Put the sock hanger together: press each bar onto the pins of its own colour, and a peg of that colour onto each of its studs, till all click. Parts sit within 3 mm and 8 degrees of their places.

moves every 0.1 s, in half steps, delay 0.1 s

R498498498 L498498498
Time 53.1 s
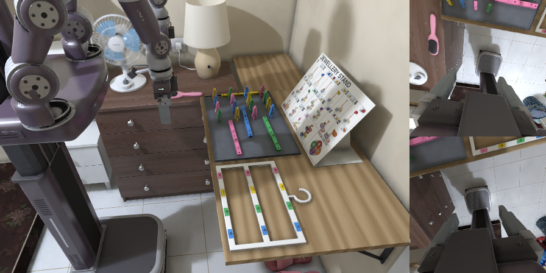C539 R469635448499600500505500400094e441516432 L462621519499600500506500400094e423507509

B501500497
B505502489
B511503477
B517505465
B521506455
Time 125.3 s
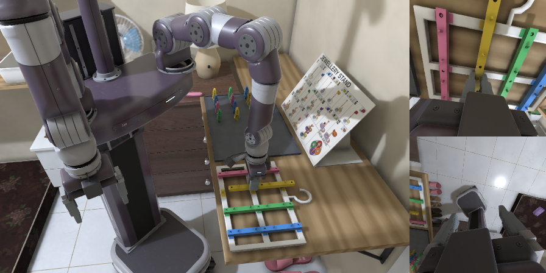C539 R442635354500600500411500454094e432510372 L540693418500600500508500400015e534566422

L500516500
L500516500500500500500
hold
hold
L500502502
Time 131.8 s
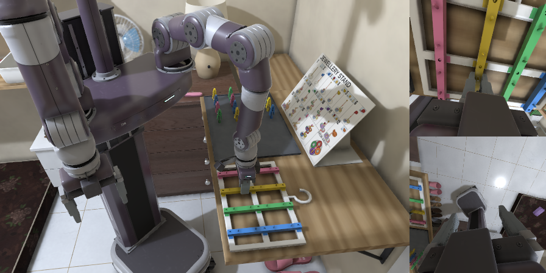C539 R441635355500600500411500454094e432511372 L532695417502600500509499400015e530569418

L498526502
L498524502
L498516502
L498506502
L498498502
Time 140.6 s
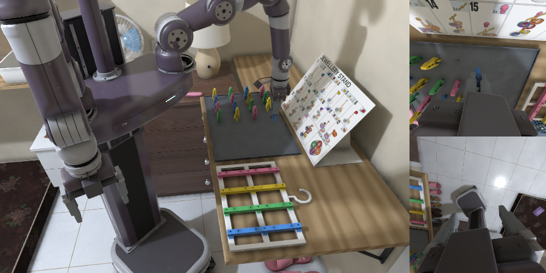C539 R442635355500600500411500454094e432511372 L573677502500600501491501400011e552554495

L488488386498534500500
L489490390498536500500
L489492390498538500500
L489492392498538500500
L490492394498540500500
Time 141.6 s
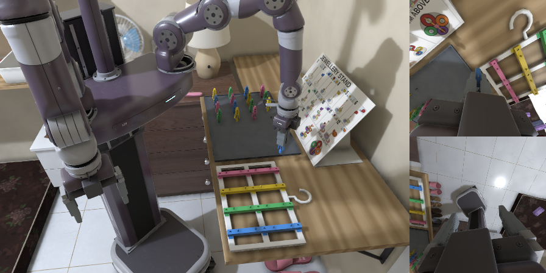C539 R442635355500600500411500454094e432511372 L568673447500600500431500427011e548549453

L491492400500538500500
L490492398498538500500
L490492396498538500500
L489492392498538500500
L489492390498538500500
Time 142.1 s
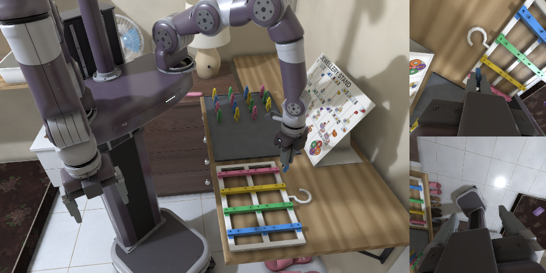C539 R442635355500600500411500454094e432511372 L566671420500600501411500455011e541551435

L491490390498536500500
L490492388498536500500
L488494388498534500500
L489498390498530500500
L491500400498524500500
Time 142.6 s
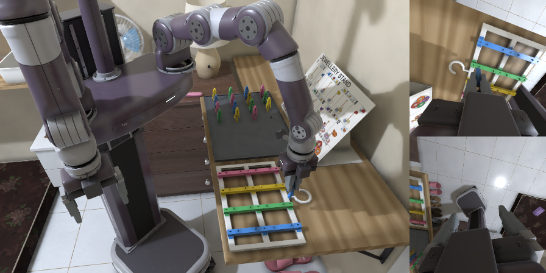C539 R442635354500600500411500454094e432511372 L564670394500600501402500481011e534556424

L493506424498516498500
L496512450498508498500
L499510476
hold
hold
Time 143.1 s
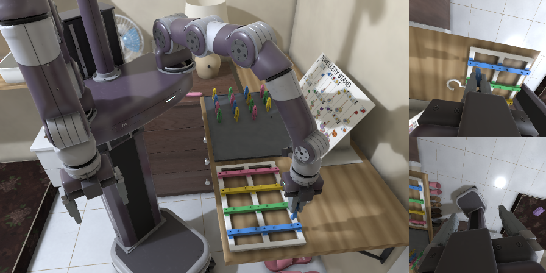C539 R441635354500600500411500454094e432510373 L563672379500600500400500492011e530566416

L498498502
hold
hold
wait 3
L501498506
hold
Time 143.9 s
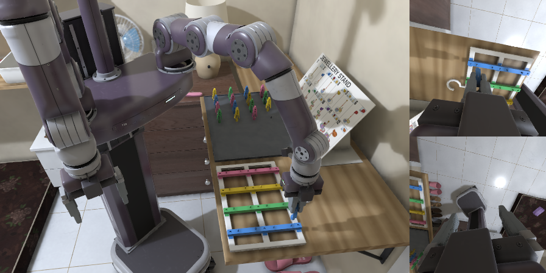C539 R441635354500600500411500454094e432511372 L563672379500600500400500491011e530566416

hold
hold
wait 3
L501522504
L501542504
L499544504
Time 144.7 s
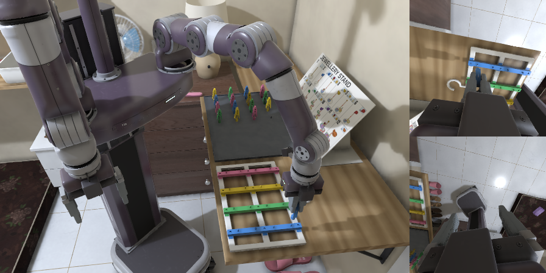C539 R441635355500600500411500454094e432511372 L563675380500600500400500491011e531570416

L498530502
L498522502
L498518502
L498520502
L498524502
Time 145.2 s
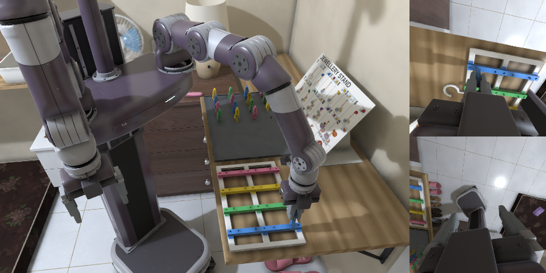C539 R441635355500600500411500454094e432511372 L564681380500600500400500491011e531575416

L498522502
L498516502
L499508504
L499502504
L498500502
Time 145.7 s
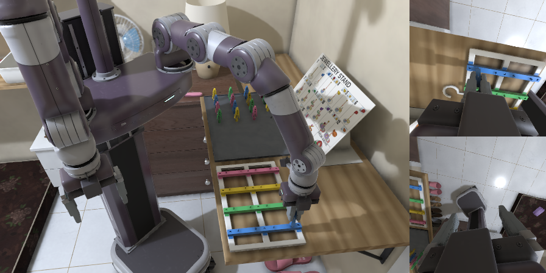C539 R441635355500600500411500454094e432511372 L564682380500600500400500491011e531576416

hold
hold
L498500502500500500519
hold
L498498502
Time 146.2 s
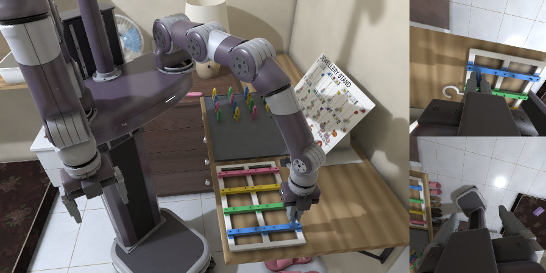C539 R441635355500600500411500454094e432511372 L564683380500600500400500491030e531576416

hold
hold
hold
L499496504
L497484517
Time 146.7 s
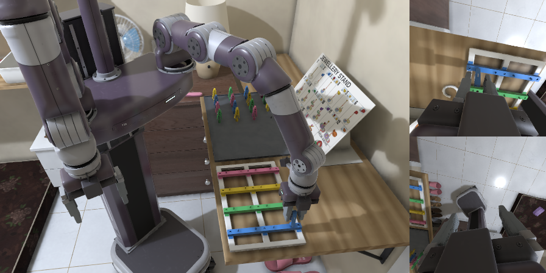C539 R441635354500600500411500454094e432510373 L564682380500600500400500491030e531575416

L497472537
L495472570500492500500
L495482599500484500500
L493488613500480500500
L492492618500478500500
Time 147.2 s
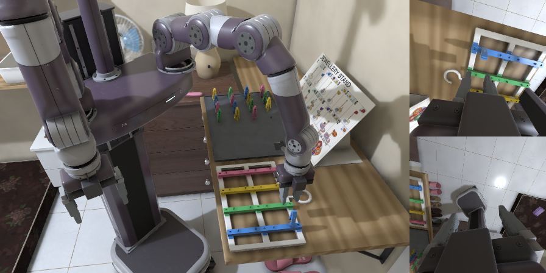C539 R441635355500600500411500454094e432511372 L562677399500600499402500482030e535561423

L490494618500476502500
L491496620502474502500
L492496618502472500500
L492498618502470500500
L493498620500468500500
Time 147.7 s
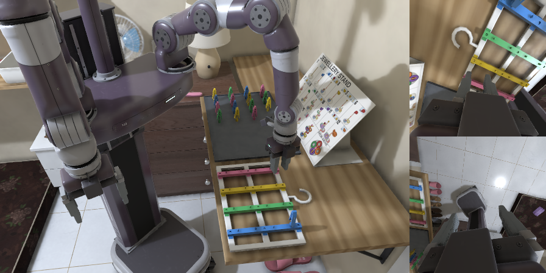C539 R442635355500600500411500454094e432511372 L560676429500600499409500459030e542552439

Re502500502 L492498618500468502500e536486572
L492496618500468502500e534490579
L491498620502468500500
Re500502498 L491498620502466500500e512496595
Re502500498 L489498620500466500500e499498602
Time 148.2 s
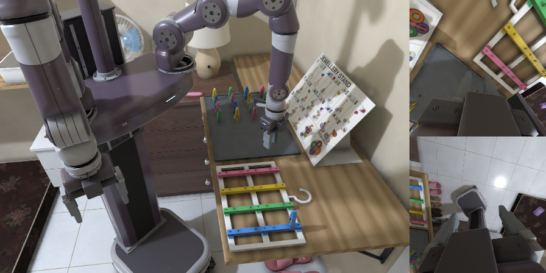C539 R442635355500600500411500454094e432511373 L559675456500600500422500438030e549550455

Re502500498 L486498619500466500500e492500604
L484498619500466500500e496500605
Re501500496 L488498616500464500500e491500602
L488500616500464500500e487502602
L490498616500466500500
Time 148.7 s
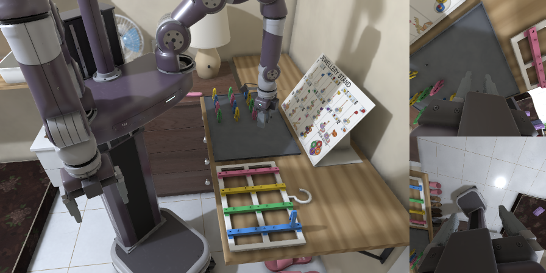C539 R442635355500600500411500454094e432511372 L556675489500600500448500415030e546549487

L490498618500466500500
L488498618500466500500
L489498620502468500500
L491496620502470500500
L491496620502470500500
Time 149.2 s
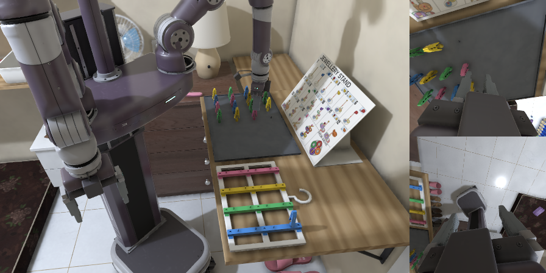C539 R442635355500600500411500454094e432511372 L554674519500600499474499403030e540550510

L493496620502470500500
L491498620502472500500
L491498620502474500500
L491498620502474500500
L490502616502476502500
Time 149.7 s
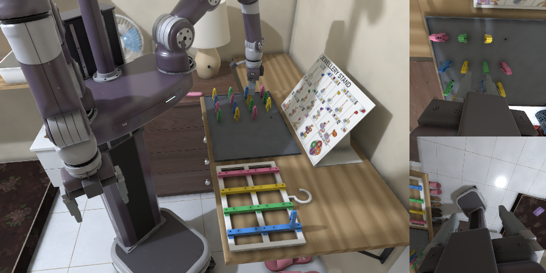C539 R442635355500600500411500454094e432511372 L552674549501600499498499400030e531554528

L490506606502480502500
L494510585502486500500
L497512558
L497510527502498500500
L498504509
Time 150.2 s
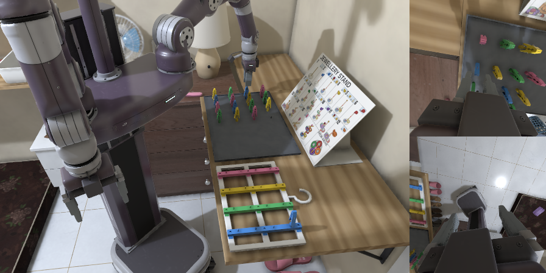C539 R442635355500600500411500454094e432511372 L551677567500600499509499400030e527562536

hold
hold
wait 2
L500498498
L499498496
hold
